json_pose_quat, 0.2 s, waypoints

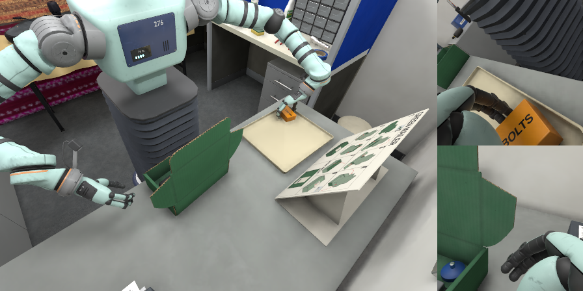R 394 -291 946, -6 64 -77, 100 10 0, 30, tips 13 18 104, 18 60 105, 3 61 105. L 400 427 840, 0 0 -100, 29 96 0, 65, tips 13 -1 105, 18 -78 106, 4 -79 105. Base. Camera 771 -311 1484, -48 45 -75, 65 76 3
{"right": {"position": [0.394, -0.291, 0.946], "rotation": [0.253, -0.632, -0.697, -0.228], "gripper": 0.030, "thumb": [0.013, 0.018, 0.104], "index": [0.018, 0.060, 0.105], "middle": [0.003, 0.061, 0.105]}, "left": {"position": [0.400, 0.427, 0.840], "rotation": [0.001, -0.147, -0.989, -0.002], "gripper": 0.065, "thumb": [0.013, -0.001, 0.105], "index": [0.018, -0.078, 0.106], "middle": [0.004, -0.079, 0.105]}, "base": [0.000, 0.000, 0.000]}

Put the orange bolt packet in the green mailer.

{"right": {"rotation": [0.253, -0.631, -0.696, -0.228]}, "left": {"position": [0.399, 0.427, 0.839], "rotation": [0.000, -0.146, -0.989, -0.003], "gripper": 0.066, "thumb": [0.013, 0.000, 0.105], "index": [0.018, -0.079, 0.105], "middle": [0.004, -0.080, 0.105]}}
